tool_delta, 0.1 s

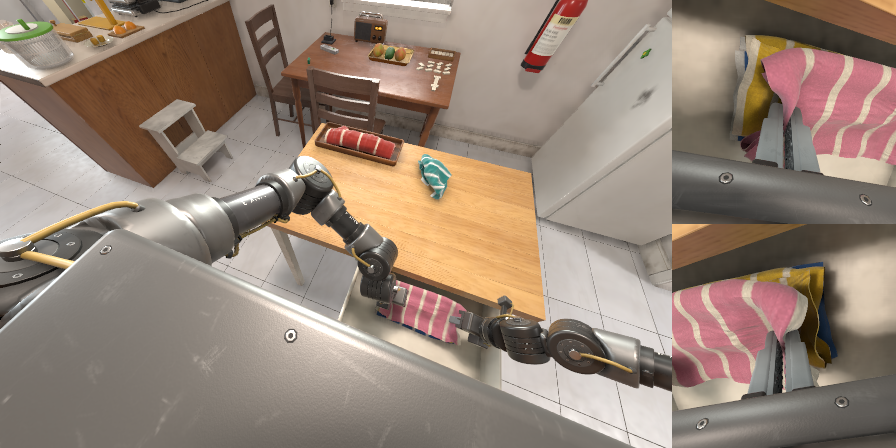R 363 734 118, -20 92 33, 90 30 -31, 5. L 180 734 190, 37 92 11, 87 -30 -39, 4. Base. Camera 1520, 0 84 54, 100 0 0

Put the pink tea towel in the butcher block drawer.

R498506513500500500495 L498494514499500500499
